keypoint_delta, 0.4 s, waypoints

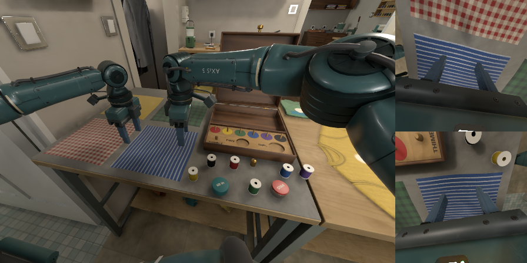R -46 306 374, -1 100 -1, -8 -1 -100, 61. L -233 335 417, -1 100 0, 22 0 98, 61. Base. Head 12 38. Camera 390, 0 61 79, 100 0 0

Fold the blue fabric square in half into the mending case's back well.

R494526507510499498490499501 L500502501500500500500500500 B500500500
